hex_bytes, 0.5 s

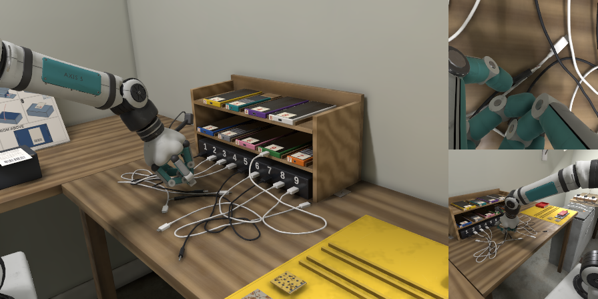R -114 427 955, 44 89 12, -13 20 -97, 23, tips 0 -30 133, -21 7 90, 9 11 130, 14 1 115, 10 -10 115. Base. Camera 459, -2 34 94, 100 7 0

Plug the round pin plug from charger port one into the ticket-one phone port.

7EF7BD9A77A683A820E18800800800800800800800800800800800800800800800800800800
